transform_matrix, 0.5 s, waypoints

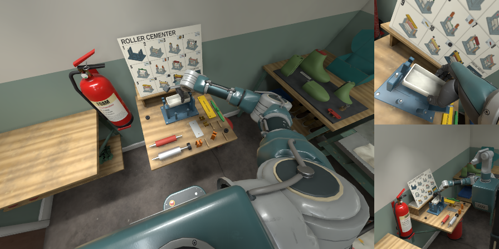R 623 -156 136, 1 0 -100, 100 2 1, 54, tips 16 13 125, 21 82 126, 4 83 125, -13 83 122, -28 79 109. Base. Head -19 59. Camera 118 -26 690, 48 -16 -86, -32 -95 0
matrix: -0.023 1.000 0.007 0.623 1.000 0.023 0.003 -0.156 0.003 0.007 -1.000 0.136; gripper: 0.054; thumb: 0.016 0.013 0.125; index: 0.021 0.082 0.126; middle: 0.004 0.083 0.125; ring: -0.013 0.083 0.122; little: -0.028 0.079 0.109
base: 0.000 0.000 0.000
head: -0.328 1.033

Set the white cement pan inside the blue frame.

matrix: 0.003 1.000 0.018 0.623 1.000 -0.004 0.023 -0.157 0.023 0.018 -1.000 0.086; gripper: 0.039; thumb: 0.016 0.023 0.124; index: 0.021 0.076 0.126; middle: 0.004 0.079 0.125; ring: -0.012 0.082 0.122; little: -0.028 0.078 0.109
